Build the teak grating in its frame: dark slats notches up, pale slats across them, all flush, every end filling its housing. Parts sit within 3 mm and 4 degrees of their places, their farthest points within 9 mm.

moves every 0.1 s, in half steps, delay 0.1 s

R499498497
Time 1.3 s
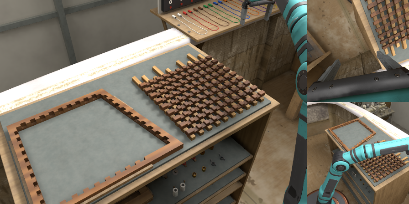C542 R605641533500600500406500467110

E490491
E465469
E432439
E400411
E380393
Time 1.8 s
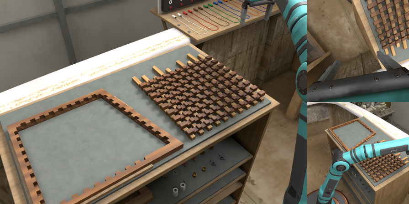C542 R605642533500600500406500467110

E377390
E392404
E423431
hold
hold
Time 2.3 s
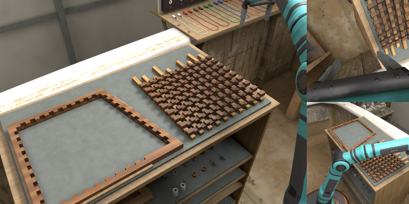C542 R605642533500600500406500467110

hold
hold
hold
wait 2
R493500483500504500460
R487504466500510500460
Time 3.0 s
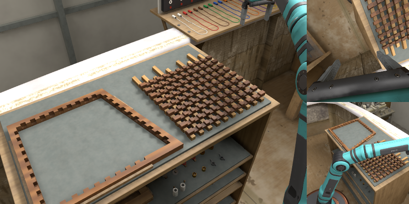C542 R605642533500600500406500467110

R475510438502518501460
R465516415503526499460
R456522395502532499463
R451526384500536500500
R451530380500538500500
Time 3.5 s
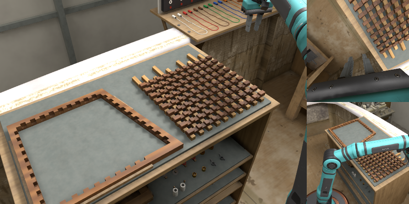C542 R599645518500600501401501483028

R449532379500540500500
R450532377500542500500
R451532379500542500500
R451534380500542502500
R451536380500544502500
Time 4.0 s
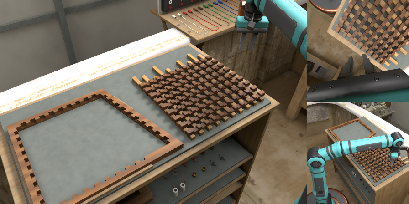C542 R588653492501600501401501513028

R452538380500544502500
R454540383500544500500
R454540386498544501500
R457542392498546501500
R457544397498546501500
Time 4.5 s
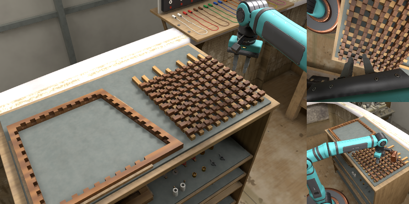C542 R578662468500600501411500545028

R461546403500546500500
R463550409500544500500
R467554415500544500500
R472556427500542500500
R478556440499538501500
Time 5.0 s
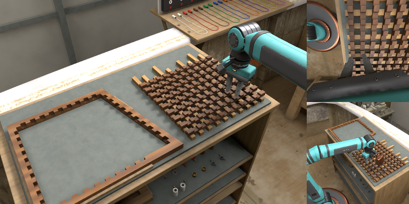C542 R570673448501600501431500572028

R485552460499530501500
R492542475499520502500
R495526489
R498512496500504500500
hold
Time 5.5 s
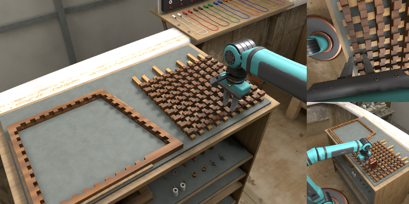C542 R567682441500600500444500583028

hold
R501498498
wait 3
R502496497
hold
R502496497
hold
hold
R501512498
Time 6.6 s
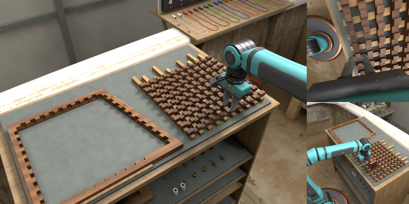C542 R567682441500600500445500583028

R502524497
R502534497
R502534497
R501524498
hold
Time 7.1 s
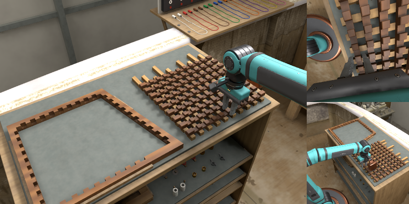C542 R568688441500600500445500583028

hold
R501498498
hold
hold
R501498498502500501472
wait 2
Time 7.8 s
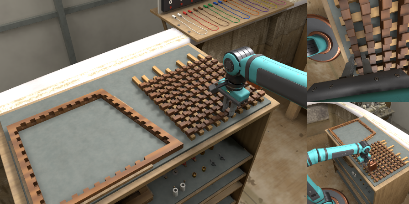C542 R568689441500600500445500583018

hold
R501488498
R499472497500498500500
R483454496500492500500
R455442492500480500500
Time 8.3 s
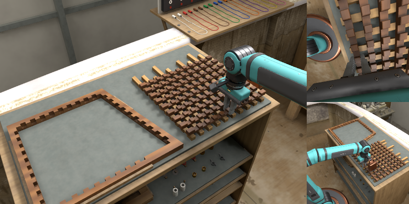C542 R568686441500600501444500583018

R426444488500468500500
R405456487500460500500
R393470485499456502500
R389482485499454501500
R387492483499452501500
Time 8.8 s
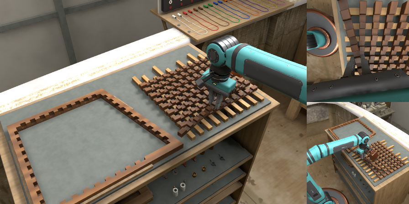C542 R550677439501600501425500566018

R387496482500452500500
R387498482501452502500
R386498482501452502500
R388498483499452503500
R389498484499452503500
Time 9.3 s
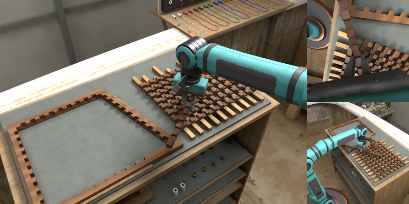C542 R526676435501600501407500536018

R387498484499454503500
R388500484500454500500
R387498483500454500500
R387498483498452500500
R389498484498452502500
